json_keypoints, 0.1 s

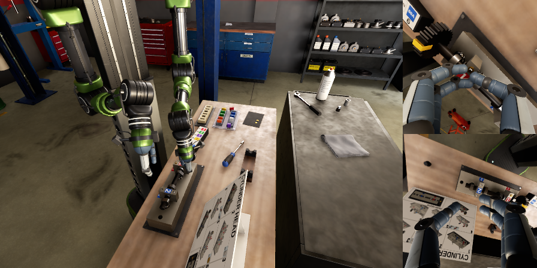R 448 -221 1109, 0 0 -100, -82 57 0, 35, tips 0 -27 146, 12 25 147, -12 25 147. L 377 -33 922, -24 10 -97, 90 -35 -26, 0, tips 0 9 129, 12 -12 133, -12 0 127. Base. Camera 907 -402 1599, -59 52 -62, 68 73 -2
{"right": {"points": [447.7, -221.6, 1229.5, 470.0, -236.9, 1109.4, 425.3, -205.6, 1109.5], "thumb": [0.0, -26.6, 145.6], "index": [11.5, 25.1, 146.7], "middle": [-11.5, 25.0, 146.7]}, "left": {"points": [406.2, -44.9, 1038.2, 386.3, -36.4, 919.8, 368.3, -29.3, 925.0], "thumb": [0.0, 8.6, 128.8], "index": [11.5, -12.5, 132.5], "middle": [-11.5, -0.4, 126.6]}, "base": [0.0, 0.0, 0.000]}

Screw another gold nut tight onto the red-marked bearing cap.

{"right": {"points": [447.4, -221.4, 1229.5, 469.9, -236.7, 1109.5, 425.0, -205.3, 1109.6], "thumb": [0.0, -27.1, 145.8], "index": [11.5, 25.2, 146.6], "middle": [-11.5, 25.1, 146.6]}, "left": {"points": [409.7, -35.9, 1043.3, 393.8, -34.1, 923.3, 363.1, -32.0, 931.6], "thumb": [0.0, 15.3, 128.8], "index": [11.5, -17.3, 132.1], "middle": [-11.5, -11.9, 128.6]}, "base": [0.1, -0.1, 0.000]}
